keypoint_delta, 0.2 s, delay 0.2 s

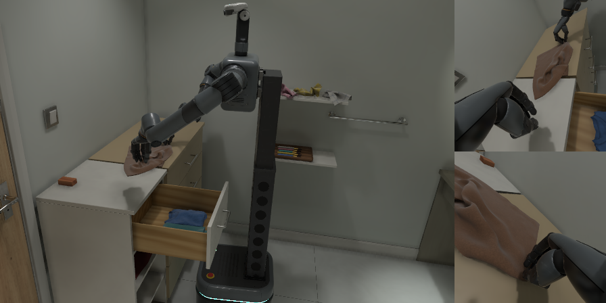R -313 761 1943, 0 100 0, -100 0 -7, 2, tips 17 38 123, 24 57 125, 6 56 124, -13 51 121. L -332 642 1430, 0 100 0, 65 0 -76, 6, tips 17 -36 124, 25 -58 125, 6 -58 124, -14 -58 121. Base. Camera 1735, 2 38 92, 100 -5 0

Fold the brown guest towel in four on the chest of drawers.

R489461512505500499496500500t500498500i500502500m500502500r499507500 L500500500t500500500i500500500m500500501r499500500 B500500500
